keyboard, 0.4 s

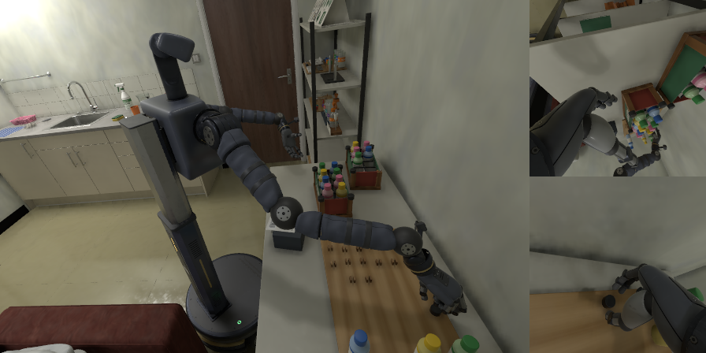R 378 719 391, 0 100 0, 80 0 -60, 40, tips 15 19 125, 24 74 126, 7 74 126, -10 40 66, -22 39 60. L 107 600 1197, 44 -7 -90, 4 -99 9, 96, tips 15 12 123, 21 -106 124, 4 -106 125, -13 -107 122, -28 -104 102. Base. Camera 1572, -7 54 84, 99 13 0

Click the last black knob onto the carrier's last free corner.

R> f5 s4 e1 x1
